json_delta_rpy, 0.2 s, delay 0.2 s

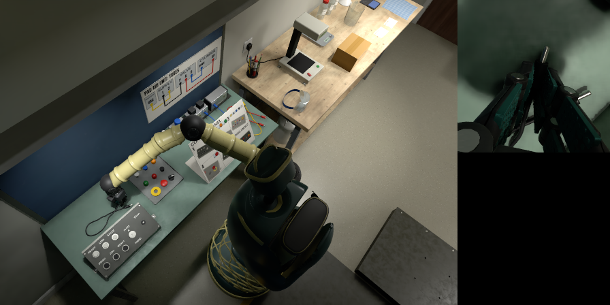R 683 358 21, -1 0 -100, -98 -20 0, 12. Base. Camera -24 521 1603, 25 -42 -87, -78 -62 8

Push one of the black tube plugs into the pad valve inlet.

{"arm": {"position": {"x": -0.8, "y": -2.4, "z": 48.3}, "grip": 0.00}}
